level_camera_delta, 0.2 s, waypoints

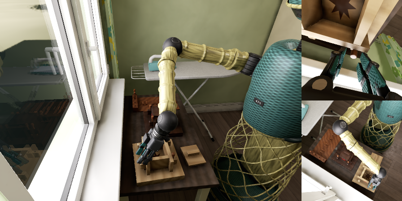R -34 675 539, -47 88 -9, 17 -1 -99, 39. Camera 1557, 0 55 83, 100 -1 0

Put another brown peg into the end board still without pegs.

R501496501
